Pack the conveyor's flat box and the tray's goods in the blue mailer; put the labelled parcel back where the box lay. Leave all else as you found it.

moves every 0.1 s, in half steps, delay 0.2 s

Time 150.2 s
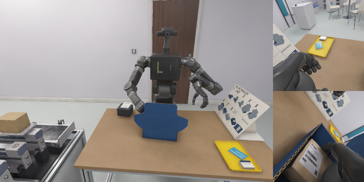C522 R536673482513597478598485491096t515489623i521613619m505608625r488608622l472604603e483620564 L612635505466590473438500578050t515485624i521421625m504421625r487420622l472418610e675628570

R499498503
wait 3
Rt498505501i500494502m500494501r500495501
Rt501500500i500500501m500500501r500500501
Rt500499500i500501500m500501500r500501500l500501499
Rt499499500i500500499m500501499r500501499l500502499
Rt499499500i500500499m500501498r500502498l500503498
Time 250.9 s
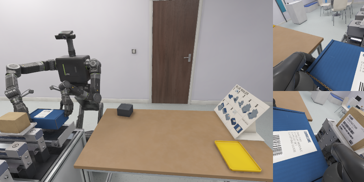C522 R305645478510599509564500423068t509502624i519585625m504584625r488581622l473582610e245572555 L353645502472591470426500568066t514489624i518405625m503413625r487417622l473415609e396647577

R515544505t512518500i501495500 L490544504e512508516
R515536505t512518500i501494500 L489538502
R515526505t512517500 L490526499t501499500
R514514503t512515500i500494500 L489514502t502499500i503509501
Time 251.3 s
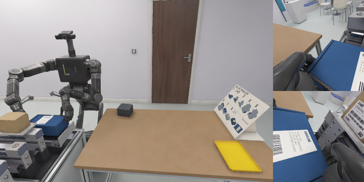C522 R305657476511599509564500423065t509504624i520586625m504582625r488581622l473582610e250582553 L353657500472591469426500567065t514488624i518404624m503413625r487417622l473415609e399650582

R515504505t512513501i500495500m500501500 L489504502498504501500
Rt511512501i500496500
Rt511511501 Lt501500500i503508501
Rt511513501
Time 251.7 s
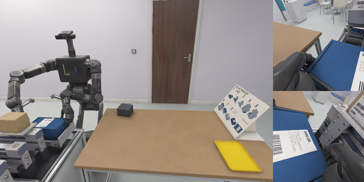C522 R305660476511599509564500423066t509503624i519586625m504583625r488581622l473582610e250583553 L353661500472591469426500567065t514488624i518404624m503413625r487417622l473415609e399650583

Rt512515500i501495500 Le513492487
Rt513516500m500499500 Le540480465
Le555468448
Rt512514501 L491494501e557460445
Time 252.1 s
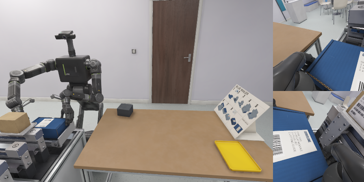C522 R305660476511599509564500423066t509503624i519586625m504583625r488581622l473582610e250583553 L353661500472591469426500567066t514489624i518404624m503412625r487417622l473415609e400649582

Rt511513501i500496500m500501500 L489494502i503509501e552454443
Rt510511501i500497500 Le549450443
Lt500499500e541448445
Rt511513501 Le536444449
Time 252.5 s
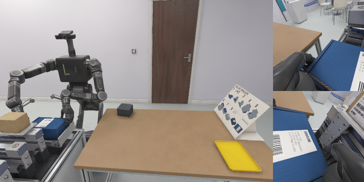C522 R305660476511599509564500423067t509503624i519586625m504583625r488581622l473582610e250583553 L353661499472591469426501567066t514489624i518404624m503412625r487417622l473415609e415639568

Rt512515501i501496500 Le532440449
Rm500499500 Le527436450
Lt501500500e521434451
Le516432454
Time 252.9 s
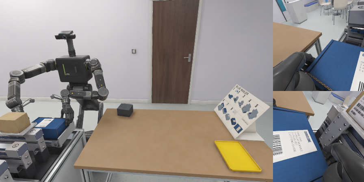C522 R305660476511599509564500423066t509503624i519586625m504583625r488581622l473582610e250583553 L353661499472591468426501567066t513488624i518404624m503412625r487417622l473415609e420630560

Le510430456
Le505428459
Rt509511501i500497500 Li502507501m501502500e500430462
R512498504t504504501i500499500 L492498503i501503501m500501500e499454477
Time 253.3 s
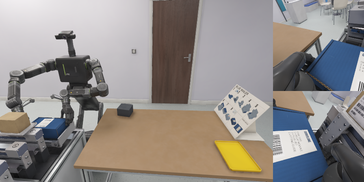C522 R305660476511599509564500423066t509503624i519586625m504582625r488581622l473582610e250583553 L353661499472591468426501567066t514489624i518404624m503412625r487417622l473415609e424616550

R509502504t500499500i500501500 L496502505t500501500i500499500m500499500e502482492
R501500502m500502500r500502500l500502500 L502500506m500499500r500498500l500498500
R496496500t501499500i500502500m500503500r500503500l500503500 L509498506t500503500i500499500m500499500r500497500l500497500
R490494499t502499500i500503500m500503500r500503500 L513496506t500503500i500498500m500498500r500496500
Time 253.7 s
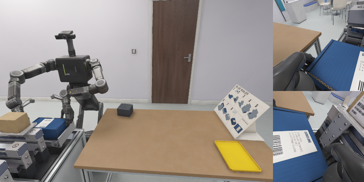C522 R305661476511599509564500423069t508501624i518587625m504583625r488581622l473583610e250584553 L353661500471590469427500568068t514489624i517401624m503410625r487417622l472414609e425606545

R489492498t502496500i500506500m500506500r500506500l500505500 L514494508t500507500i501496500m500495500r499492500l501498500
R492490498t504498500i501505500m500508500r500510500l500509498 L514492508t501508500i502500501m501497500r499489500l500495499
R496484500t504500501i502503500m500507500r500509500 L514486508t501507500i502504501r499487500l500494498
R496464500t504502501l500504498 L510460505i502506501r499490499
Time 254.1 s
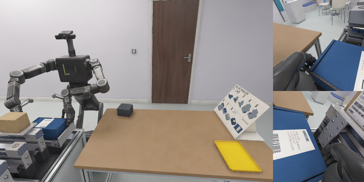C522 R303660475511599509564500423076t510498624i519592625m504588625r488587622l472589609e250584553 L355660501471590469427500569077t514494624i518398624m503407625r488415622l473411609e427606546

R493446504 L505432504i501505500r500498500
R492436521 L504418514i501504500r500502500e511454488
R491436541 L508416531e514446489
R484442567500502500500e446430534 L514426560e519460497
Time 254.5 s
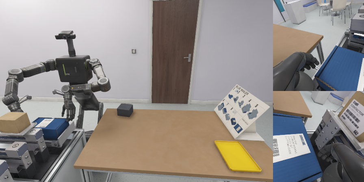C522 R302650477511599509564500423078t514500625i520593625m504593625r488594622l473591608e245577555 L357648502471590469427500568079t515500624i520406625m504407625r487404622l473406607e430599545

R474454590501506502500 L523438580503504498500e525476506
R454464596501512502500 L539448561509518492500e544468517
R435472591502518503500e422468578 L552458526515530483500e562454527
R425476583500522504500e417498589 L555470493519536478500
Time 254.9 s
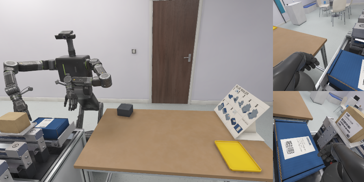C522 R297641491511599508561500421078t514500625i520593625m504593625r488594622l473591608e236565562 L361635515471591471429500571078t515500624i521407625m504407625r487406622l473406607e434594545

R417478579500526504500e419510599 L555478475522538479500
R418478576502524506500 L551482468522538479500
R417478579502524506500 L550482466519538478500
R419476578500524504500e444528614 L551482468518538479500
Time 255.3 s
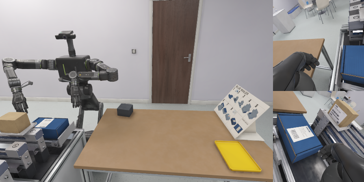C522 R278635511509599506544502410078t514500625i520593625m504593625r488594622l473591608e215562587 L375629512483598495454496589078t515500624i521407625m504407625r487406622l473406607e449582553

R421478577500524504500 L549484469518536479500e521486518
R448486549502516503500 L531490482513524487500
R480496517 L511496495
hold
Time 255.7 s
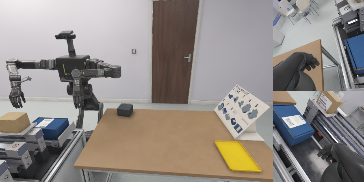C522 R264631525507600504530502405078t514500625i520593625m504593625r488594622l473591608e207566606 L384626506496599509475490596078t515500624i521407625m504407625r487406622l473406607e453579557

hold
hold
L501498502
R499496503
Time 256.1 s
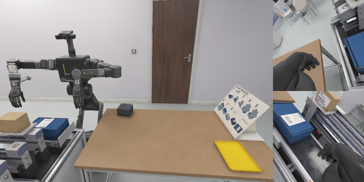C522 R263631526507600505529503404078t514500625i520593625m504593625r488594622l473591608e206567608 L385626506497599510477489597078t515500624i521407625m504407625r487406622l473406607e454579557

R499496503
hold
hold
B499501500
B494506500
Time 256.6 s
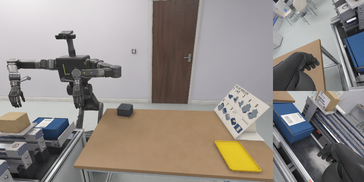C522 R263631526507600505529503404078t514500625i520593625m504593625r488594622l473591608e206567609 L385626506497599510476489597078t515500624i521407625m504407625r487406622l473406607e454579557

B487513500
B481521500
B475527500
B468533500
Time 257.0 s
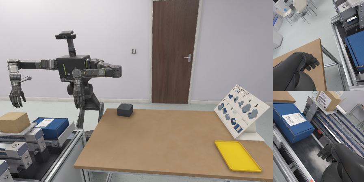C522 R264632528507600506529503404078t514500625i520593625m504593625r488594622l473591608e209567611 L386626508497599511477489597078t515500624i521407625m504407625r487406622l473406607e457579559

B463538500
B460542500
B457545500
B454548500
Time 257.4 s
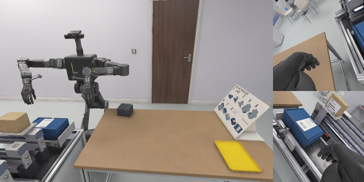C522 R283631543507600505529503404078t514500625i520593625m504593625r488594622l473591608e229567627 L405626523497599510476489597078t515500624i521407625m504407625r487406622l473406607e477578576

B455548500
R501498502 B454549500
B455548499
B458544499
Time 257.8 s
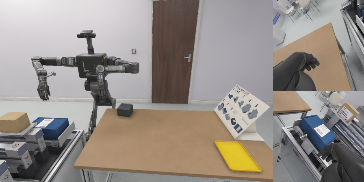C522 R306631560507600505529503404078t514500625i520593625m504593625r488594622l473591608e253567645 L428626540497599510476489597078t515500624i521407625m504407625r487406622l473406607e500579594

B461541500
B464537500
B469532500
B475526500
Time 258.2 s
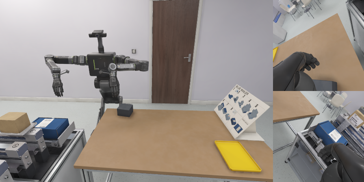C522 R327631577507600505529503404078t514500625i520593625m504593625r488594622l473591608e272567661 L450626557496599510477489597078t515500624i521407625m504407625r487406622l473406607e520579609

B482520500
B488513500
B495506500
B500503500
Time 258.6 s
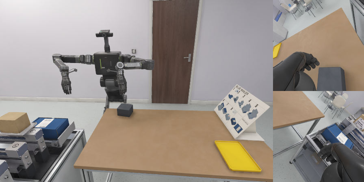C522 R339631587506600505529503404078t514500625i520593625m504593625r488594622l473591608e282567669 L461626566496599510477489597078t515500624i521407625m504407625r487406622l473406607e530579617

B501507500
B502514500
B502521500
B502527500
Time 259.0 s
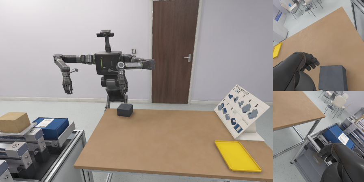C522 R340631586507600505529503404078t514500625i520593625m504593625r488594622l473591608e284567669 L462626566497599510477489597078t515500624i521407625m504407625r487406622l473406607e532579617

B503532500
B504538500
B504542500
B504547500
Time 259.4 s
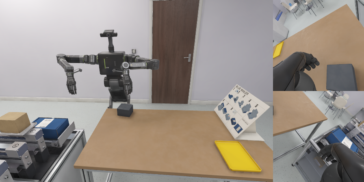C522 R354631584507600505529503404078t514500625i520593625m504593625r488594622l473591608e300567666 L476626564497599510477489597078t515500624i521407625m504407625r487406622l473406607e547579614

B505551499
B506556499
B506558500
B506561500
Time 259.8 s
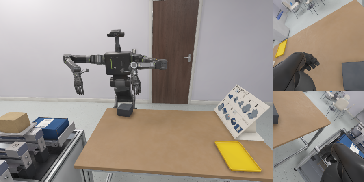C522 R374631580507600505529503404078t514500625i520593625m504593625r488594622l473591608e322567662 L496626559497599510477489597078t515500624i521407625m504407625r487406622l473406607e569579609

B506563500
B506566500
B506566500
B507567499
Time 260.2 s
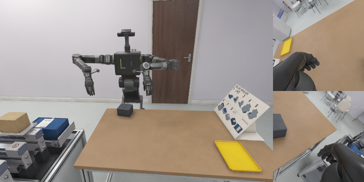C522 R398631575507600505529503404078t514500625i520593625m504593625r488594622l473591608e342567658 L520626555497599510477489597078t515500624i521407625m504407625r487406622l473406607e590579605

B507567499
B507568500
B506566500
B506564500
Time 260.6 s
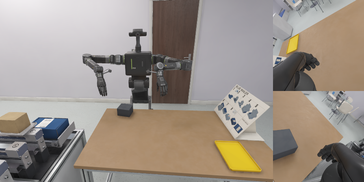C522 R431631568507600505529503404078t514500625i520593625m504593625r488594622l473591608e378567651 L553626548497599510477489597078t515500624i521407625m504407625r487406622l473406607e626579598

B506562500
B506561500
B505556499
B505552499
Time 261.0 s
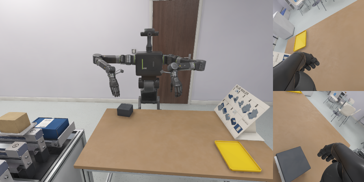C522 R459631563507600505529503404078t514500625i520593625m504593625r488594622l473591608e406567645 L581626542497599510477489597078t515500624i521407625m504407625r487406622l473406607e653579592

B505548500
B504543500
B504538500
B503534500
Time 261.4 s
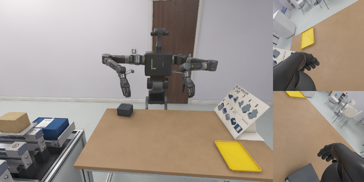C522 R481631559507600505529503404078t514500625i520593625m504593625r488594622l473591608e427567641 L604626538496599510477489597078t515500624i521407625m504407625r487406622l473406607e674579588

B503528500
B502522500
B502516500
B501510500
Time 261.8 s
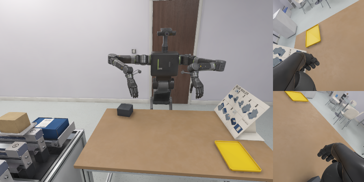C522 R494631556507600505529503404078t514500625i520593625m504593625r488594622l473591608e437567639 L616626535496599510477489597078t515500624i521407625m504407625r487406622l473406607e685579586

R497498502500500500500
hold
hold
hold
